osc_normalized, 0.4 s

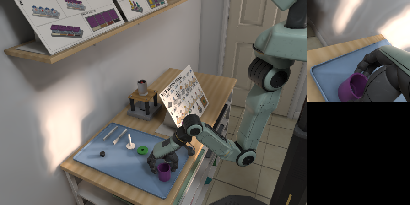R 364 316 63, 0 0 -100, 84 55 0, 61, tips 19 16 148, 31 95 150, 8 96 150, -13 48 79. Base. Camera -70 902 877, 53 -66 -53, -80 -59 -6

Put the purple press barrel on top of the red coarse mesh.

[0.000, 0.000, 0.000, 0.000, 0.000, 0.000, 0.12, -0.001, -0.001, 0.000, 0.000, -0.016, 0.000, 0.005, -0.043, 0.000, 0.000, 0.000, 0.000, 0.000, 0.000, 0.000]
